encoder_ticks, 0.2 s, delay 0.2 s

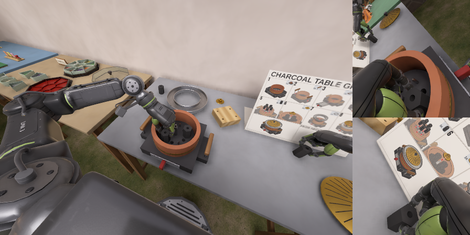R joints 83 73 -93 84 112 -44 -35, 526 -393 52, 5 5 -100, 81 59 7, 15, tips 15 26 124, 16 69 125, 6 43 72, -10 41 64, -21 40 58. L joints 68 70 -68 123 112 -66 -43, 337 180 104, -2 -5 -100, 1 100 -5, 18, tips 15 -23 124, 15 -69 125, 7 -44 65, -10 -42 59, -21 -41 53. Torso joints 398. Base. Head 23 48. Camera 94 29 515, 62 26 -74, 39 -92 0
2995,2873,987,3009,3320,1545,1646,15,15,26,124,16,69,125,6,43,72,-10,41,64,-21,40,58,2827,2846,1278,3453,3325,1302,1555,18,15,-23,124,15,-69,125,7,-44,65,-10,-42,59,-21,-41,53,398,0,0,2048,2307,2595

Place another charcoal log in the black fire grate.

3006,2877,995,3013,3317,1526,1651,0,17,44,119,18,49,119,6,43,68,-10,41,59,-20,41,55,2826,2846,1277,3452,3324,1303,1554,16,15,-24,124,14,-68,125,7,-45,66,-10,-42,59,-21,-41,53,398,0,0,2048,2306,2595
